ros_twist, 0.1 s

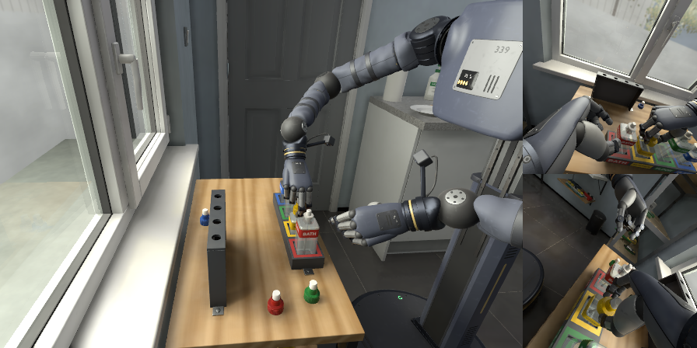R 473 -110 106, 0 -1 -100, 16 99 0, 26, tips 15 24 124, 24 64 126, 6 66 125, -10 43 56, -22 42 51. L 446 55 180, 16 -80 -57, -98 -19 0, 16, tips 15 -25 124, 15 -69 125, 6 -43 74, -10 -40 66, -22 -39 60. Camera 776 546 556, -25 -86 -44, -97 26 3

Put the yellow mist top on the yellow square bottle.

right_twist: {linear: {x: -0.003, y: 0.003, z: -0.001}, angular: {x: 0.04, y: 0.03, z: -1.59}}
right_gripper: {position: 0.011}
right_thumb: {thumb_x: 0.000, thumb_y: 0.000, thumb_z: 0.000}
right_index: {index_x: 0.000, index_y: 0.000, index_z: 0.000}
right_middle: {middle_x: 0.000, middle_y: 0.000, middle_z: 0.000}
right_ring: {ring_x: 0.000, ring_y: 0.000, ring_z: 0.000}
right_little: {little_x: 0.000, little_y: 0.000, little_z: 0.000}
left_twist: {linear: {x: 0.000, y: 0.000, z: 0.000}, angular: {x: 0.00, y: 0.00, z: 0.00}}
left_gripper: {position: 0.015}
left_thumb: {thumb_x: 0.000, thumb_y: 0.000, thumb_z: 0.000}
left_index: {index_x: 0.000, index_y: 0.000, index_z: 0.000}
left_middle: {middle_x: 0.000, middle_y: 0.000, middle_z: 0.000}
left_ring: {ring_x: 0.000, ring_y: 0.000, ring_z: 0.000}
left_little: {little_x: 0.000, little_y: 0.000, little_z: 0.000}
